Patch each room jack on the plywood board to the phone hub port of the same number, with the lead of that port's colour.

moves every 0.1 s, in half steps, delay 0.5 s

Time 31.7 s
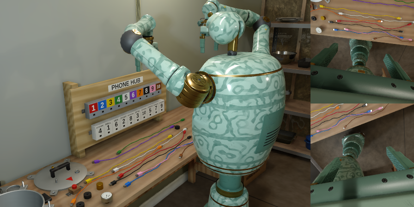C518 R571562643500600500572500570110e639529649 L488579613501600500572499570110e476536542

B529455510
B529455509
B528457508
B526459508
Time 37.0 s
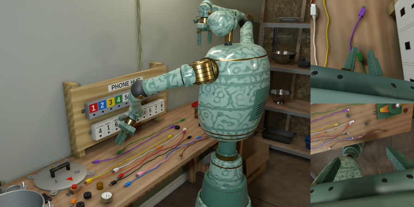C518 R576562716500600500565500576110e643529728 L440694630450581468442496581026e478603595

L502520501
hold
L500502500
hold
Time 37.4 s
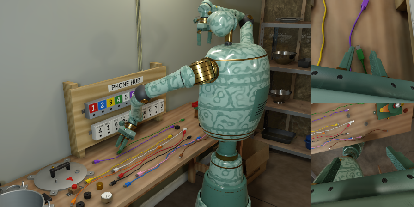C518 R576562716500600500565500576110e643529728 L440703632452581466439496579037e483610599

hold
L500500500500500500463
hold
hold
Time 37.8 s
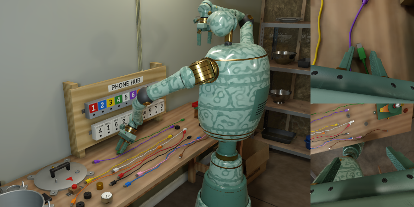C518 R576562716500600500565500576110e643529728 L440707632451581467439496579037e484612600

hold
L501498498
hold
hold
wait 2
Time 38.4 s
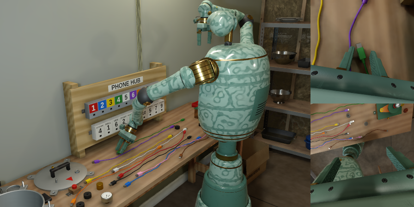C518 R576562716500600500565500576110e643529728 L440707632451581467439496579037e484612600

hold
hold
hold
L500488500500504500500
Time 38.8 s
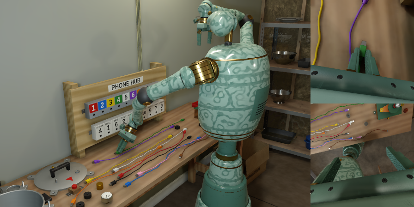C518 R576562716500600500565500576110e643529728 L440707632451581467439496579014e484612600

L500472500500508500500
L500450497500516500500
L503434492498526499500
L506424479498538499500e460442419
L510426465498546499500e467446397
L514430447500554500500e478456370
L517436437499562502500e494458357
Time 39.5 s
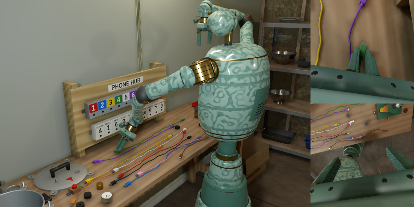C518 R576562716500600500565500576110e643529728 L440701632449581470445496583014e481607596

L518438432497566500500
L514442437497566500500
L495462458500566500500
L472482483500564500500
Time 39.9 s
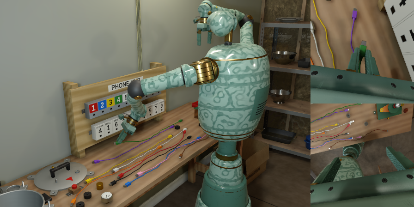C518 R576562716500600500565500576110e643529728 L442685625442581488475496597014e474595575

L450504509500558500500
L439516523499552502500
L440518527499542502500
L447514524500534500500e489506527
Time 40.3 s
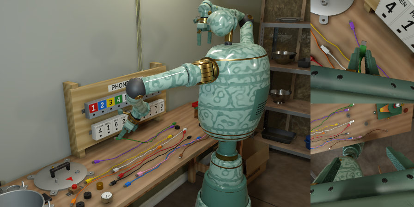C518 R576562715500600500565500576110e643529728 L444674613442580516523498597014e478586546

L460506522500520500500e491508524
L473502517
L487500510499502502500
hold
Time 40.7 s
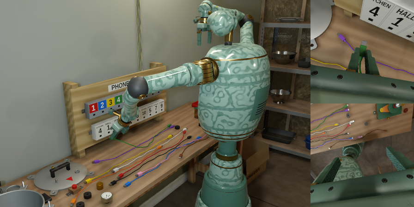C518 R576562716500600500565500576110e643529728 L432676616452580535557498582014e478585545

hold
hold
hold
L495498506
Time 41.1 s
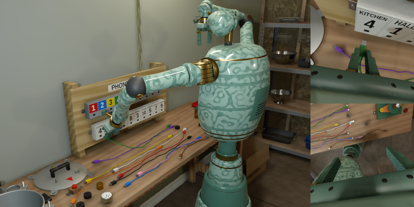C518 R576562716500600500565500576110e643529728 L426677620455580540565499576014e476586549

L488498511
L485498516
L485498516
L486500512502500501500
L490502510
L489502507
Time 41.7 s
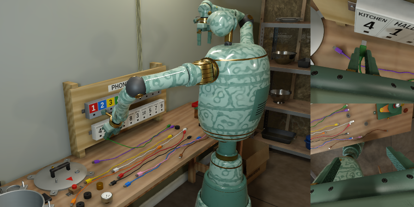C518 R576562715500600500565500576110e643529728 L425677621455580540565499576014e476586551

L491500508
L490498510e499506507
L487496510e499508507
L487496510
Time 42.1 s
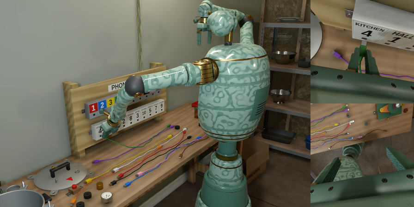C518 R576562716500600500565500576110e643529728 L422677624455580540565499576014e475586554

L486498512502500501500
L486498512
L486498512
hold
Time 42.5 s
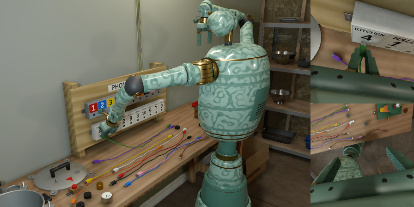C518 R576562715500600500565500576110e643529728 L421678625455580540565498576014e474587556

hold
L487498510
hold
L487498510
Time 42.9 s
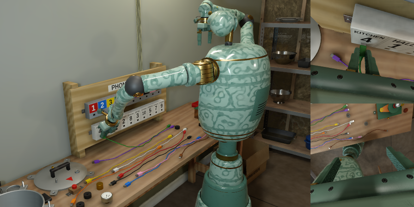C518 R576562715500600500565500576110e643529728 L420678626456581539565498576014e474587558

L486498512
L484498513
hold
hold
L486498512
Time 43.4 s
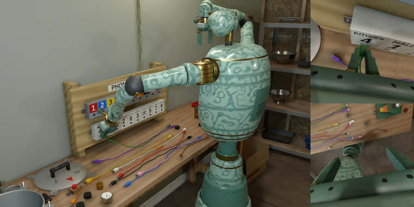C518 R576562715500600500565500576110e643529728 L420678626456581539565498576014e474587558

hold
L487498510505500504500
L486498512
L484498513503500505500
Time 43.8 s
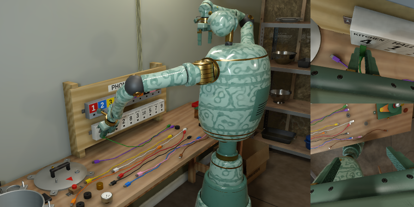C518 R576562715500600500565500576110e643529728 L419678626456581539565498576014e474587559

hold
hold
hold
L492498507
L500498500
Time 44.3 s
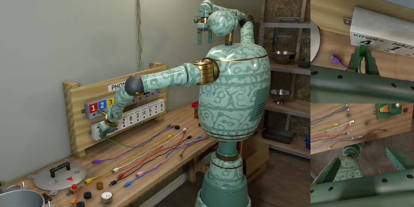C518 R576561715500600500565500576110e643529728 L419678626456580540565498576014e474587559

hold
L500496500
hold
hold
L503496500
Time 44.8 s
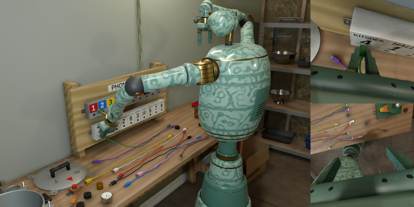C518 R576562715500600500565500576110e643529728 L419678626455580540565499576014e474588557

hold
hold
hold
L503498500500500500500
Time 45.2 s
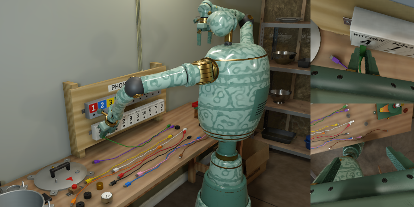C518 R576562716500600500565500576110e643529728 L419678626455580540565498576014e474588557

hold
hold
hold
L501498498
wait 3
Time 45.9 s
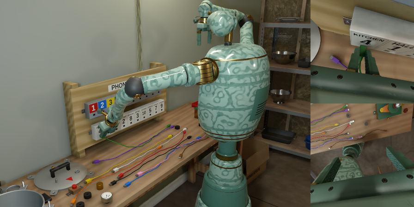C518 R576562716500600500565500576110e643529728 L419678626455579540565499576014e474588557

R496514499502504501460 L500498500500500500512
R489534501503510502460 L503496500
R479556504503518505460 L508488493502500501500
R471576505505524507460 L518474484
R466598504508528509461 L536456462503498500500
R461612504511534509500 L545454444501492498500
R454620507511536509500 L549472416502482497500
R450626509511538509500 L544498397504472495500
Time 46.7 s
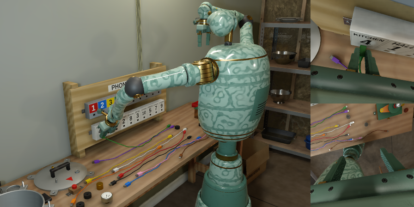C518 R574567716499600502569499572070e642533730 L419678626455580540565499576014e475588556

R453626508512538507500 L512524405508462493500
R454624507513536506500 L474544433508456493500
R451624510513536506500 L435562479507458495500e473526553
R450626511513538506500 L414572518507464495500
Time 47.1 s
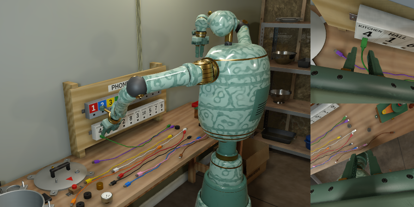C518 R566588717495599509584499555025e634541737 L427669617453579539561497579026e480584540

R453626511515538504500 L424576529505470497500
R454626509516536502500 L448574520504474498500
R455624508516536502500 L474558510503482500500
R455622508516536502500 L488538506503490500500
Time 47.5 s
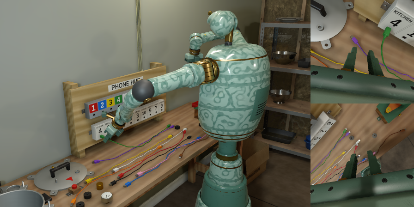C518 R555615719495598520595499530025e619550740 L426676600447580529537491593026e482588538

R454624509516536500500 L496518502500496500500
R454622509516536500500
R454622509514536498500
R454620509514536498500
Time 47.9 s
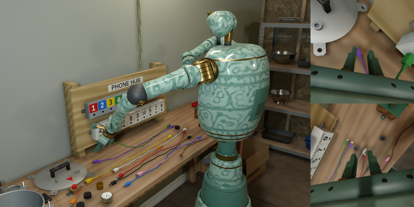C518 R545642722500595531600499503025e599564739 L412692605444580521516486598026e477598555

R458608508514532498500
R465590505512526497500
R475562506508518499500
R485538503506510499500
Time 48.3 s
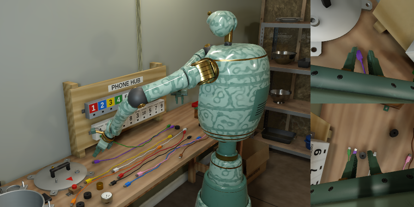C518 R535668724511591539597499476025e581583730 L411696605443580519513486598026e477600557

R492516504
R497504500502502501500
hold
R500498500
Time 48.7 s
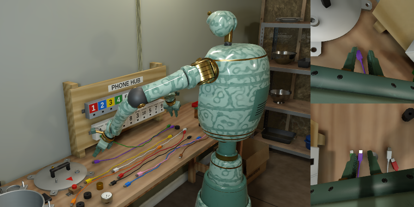C518 R527690725523587543589499455025e571601715 L411696605443580519513486598026e477600557

hold
hold
hold
R502498501
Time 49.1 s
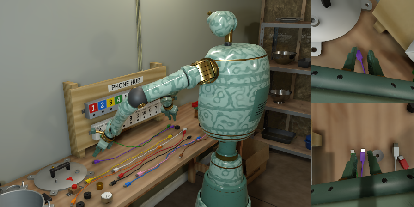C518 R525693725524587544587500452025e569603712 L411695605443580519513486598026e477600557

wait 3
R500510500500502500497 L499508502500496500506
R499522502500504500500 L499516504500494500500
R498538503500506500500 L501528506500492500500
R499546504500508500500 L500534503499492502500
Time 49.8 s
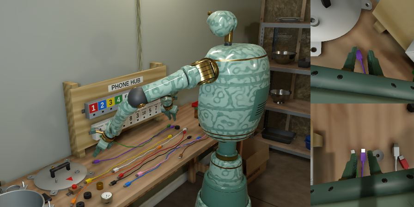C518 R525693725524587544588500452025e569603712 L411695605443580519513486598026e477600557

R500544500 L500534503499494502500
R500534500 L500526500
R500526500 L501522498
R500522500 L500516500
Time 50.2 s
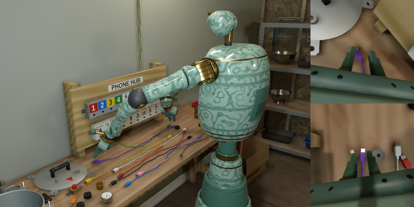C518 R525697726526587543586500449022e569607709 L411699606443580517510486599032e478603559

L500510500
R500502500
hold
hold
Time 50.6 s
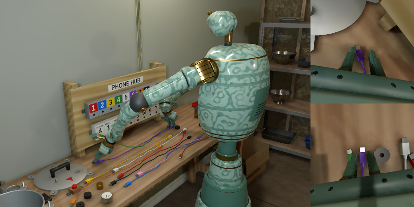C518 R525705726527587542585499447022e568614701 L411705606442580515507486599032e479608564

hold
R500500500500502500477 L501498498500500500468
hold
hold
hold
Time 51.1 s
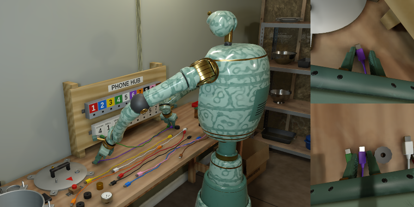C518 R525707726527587542585500447022e568616699 L411707606442580515507486599032e479609565

hold
hold
hold
hold
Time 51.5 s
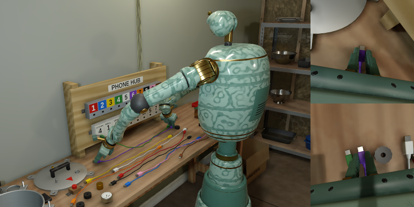C518 R525707726527587542585500447014e568616698 L411706606442580515507486599016e479609564

hold
hold
R501500498
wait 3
L501494498
L507484495500498500500e496484489
L524478486500492500500e496476469
L544478474500486500500
L561488465500478500500
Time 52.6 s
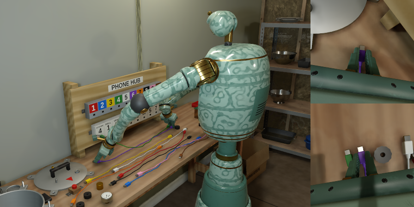C518 R525707726527587542585500447014e568616698 L411706606442580515507486599016e479609564

L568498460500474500500
L561512465500476500500
L546522475500482500500
L524524486500490500500
